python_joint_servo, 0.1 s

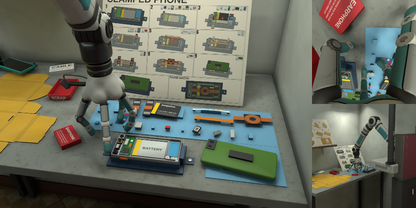R joints -12 40 105 -4 40 54, 552 90 20, -7 -6 -100, 77 -64 -2, 76, tips 0 -46 146, 113 -37 129, 27 37 147, -27 37 146, -112 -36 129. Torso joints 689. Base. Camera 81 -281 485, 74 37 -57, 42 -91 -4
arm.servo_j([-0.202, 0.693, 1.838, -0.071, 0.695, 0.951])
arm.gripper.move(0.076)
arm.move_thumb(0.000, -0.046, 0.146)
arm.move_index(0.113, -0.037, 0.129)
arm.move_middle(0.027, 0.037, 0.147)
arm.move_ring(-0.027, 0.037, 0.146)
arm.move_little(-0.112, -0.036, 0.129)
torso.move(0.689)
base.move(0.000, 0.000, 0.000)

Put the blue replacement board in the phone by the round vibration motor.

arm.servo_j([-0.207, 0.687, 1.862, -0.064, 0.692, 0.994])
arm.gripper.move(0.077)
arm.move_middle(0.029, 0.038, 0.148)
arm.move_ring(-0.027, 0.038, 0.146)
arm.move_little(-0.113, -0.036, 0.129)
